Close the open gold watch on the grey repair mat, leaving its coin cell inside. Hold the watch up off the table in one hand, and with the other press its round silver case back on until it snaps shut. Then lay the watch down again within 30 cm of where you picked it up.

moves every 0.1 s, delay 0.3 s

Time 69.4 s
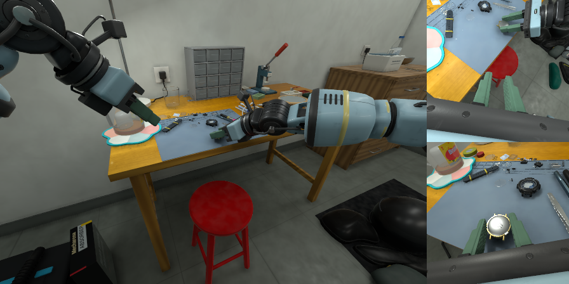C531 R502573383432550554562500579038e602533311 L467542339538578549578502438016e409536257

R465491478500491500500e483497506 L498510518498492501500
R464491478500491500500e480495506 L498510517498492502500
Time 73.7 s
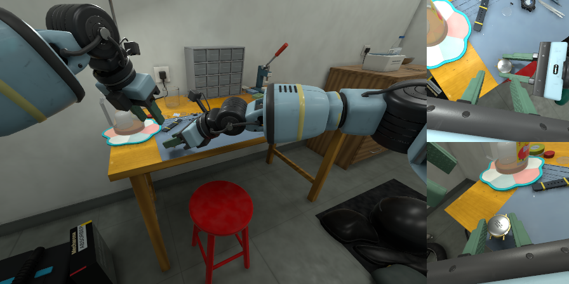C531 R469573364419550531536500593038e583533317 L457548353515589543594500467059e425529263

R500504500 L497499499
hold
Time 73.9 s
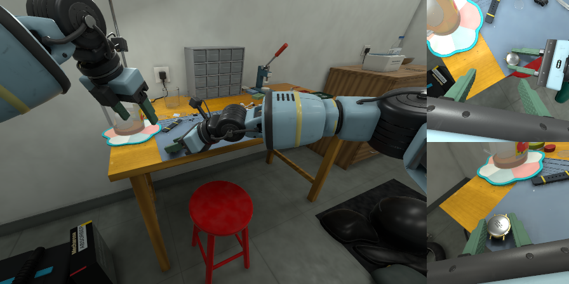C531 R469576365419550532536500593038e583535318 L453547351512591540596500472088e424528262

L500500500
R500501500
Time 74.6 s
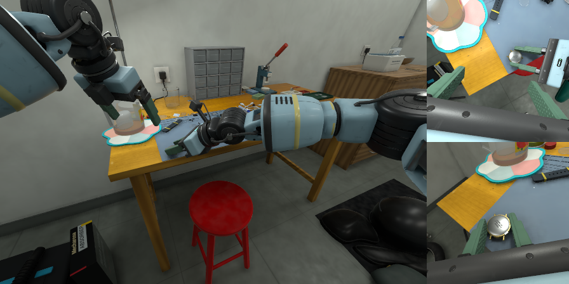C531 R469577365419550532536500593038e583535318 L452547351511591539596500472110e424528262

hold
hold
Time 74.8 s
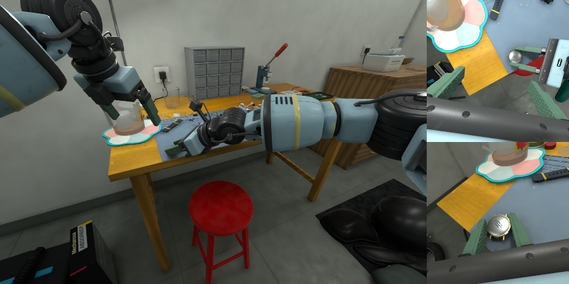C531 R469577365419550532537500593045e583535318 L452547351511591539596500472110e424528262

R501499500
R502496500
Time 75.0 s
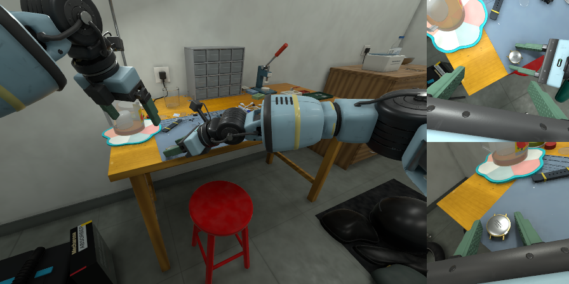C531 R469577365419550532536500593056e583535318 L452547351511591539596500472110e424528262

R504489498500500499508
R508482496499500497500
R513477496498500494522
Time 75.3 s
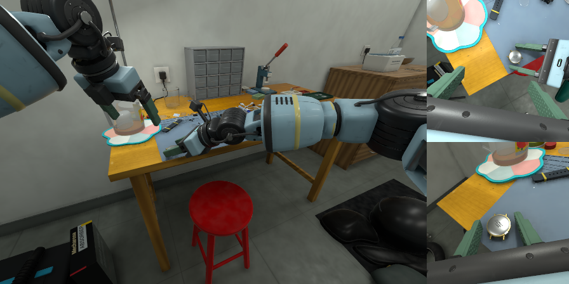C531 R469577365419550532536500593056e583535318 L452547351511591539596500472110e424528262

R516474495496500491500
R518474493495500489525
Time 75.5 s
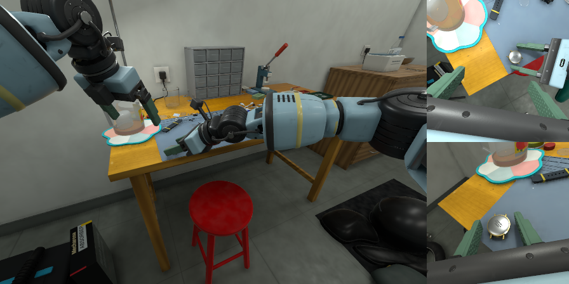C531 R470574364420551531536500593064e585533317 L452547351511591539596500472110e424527262

R518475492496499488500
R515480494497499490512e502488496
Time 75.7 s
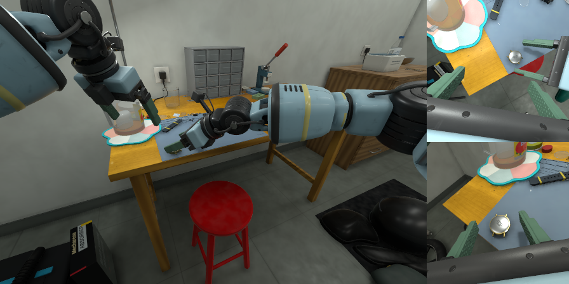C531 R474569363423556531537500593084e586529316 L452547351511591539596500472110e424528262

R510486496497500493500
R506493498498500496500
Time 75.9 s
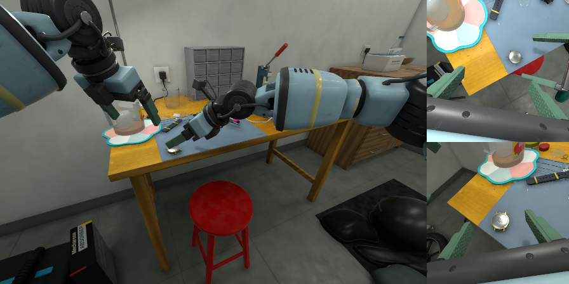C531 R478563361428563528536500593103e588524314 L452547351511591539596500472110e424528262

hold
hold
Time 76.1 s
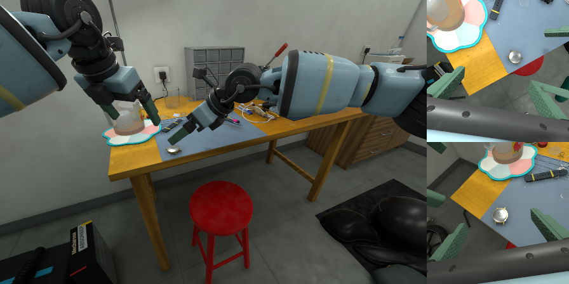C531 R481559360432569526536500593110e588523314 L452547351511591539596500472110e424528262

hold
hold
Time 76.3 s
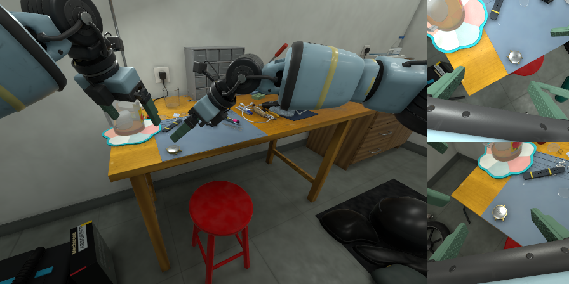C531 R482558360434571525536500593110e588522313 L452547351511591539596500472110e424528262

hold
R500500500
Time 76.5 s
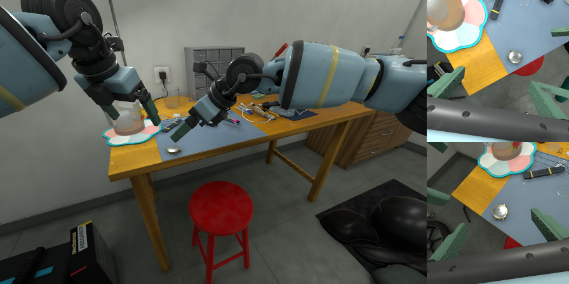C531 R482558360434571525536500593110e588522313 L452547351511591539596500472110e424528262

hold
hold
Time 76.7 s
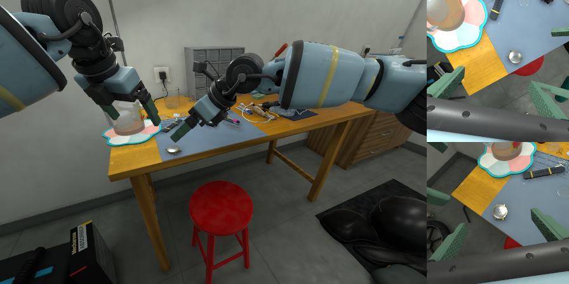C531 R482558360434570525536500593110e588522313 L452547351511591539596500472110e424528262

hold
hold
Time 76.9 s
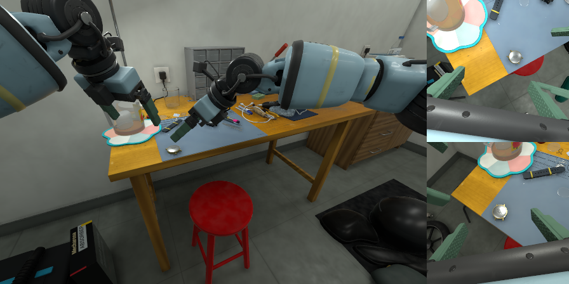C531 R482558360434570525536500593110e588522313 L452547351511591539596500472110e424528262

hold
hold
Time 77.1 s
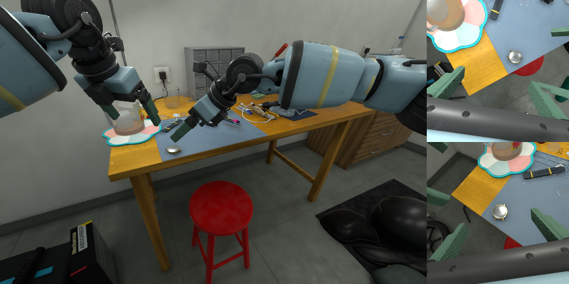C531 R482558360434570525536500593110e588522313 L452547351511591539596500472110e424528262

done
